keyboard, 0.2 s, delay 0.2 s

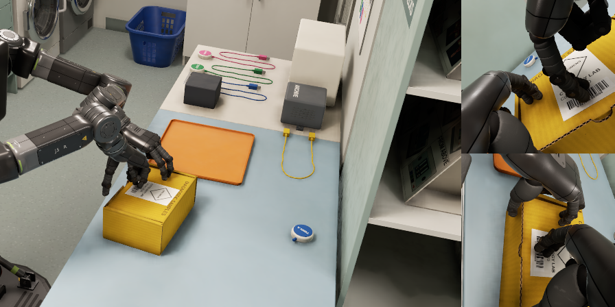R -157 880 1250, -9 99 -10, 70 13 70, 80, tips 15 -1 125, 24 94 126, 7 94 126, -10 40 66, -21 39 60. L -100 903 1348, 30 95 -11, -89 32 32, 78, tips 15 1 125, 24 -91 125, 7 -94 125, -10 -41 61, -21 -40 55. Base. Camera 1853, 6 52 85, 99 -12 0

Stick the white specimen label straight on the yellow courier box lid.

R> a7 r22 s31 x1 middle -1 0 0 L> d1 r27 w14 e1 l2 x1 thumb 0 2 0 index 0 -2 0 middle 0 -1 0 ring 0 0 1 little 0 0 1
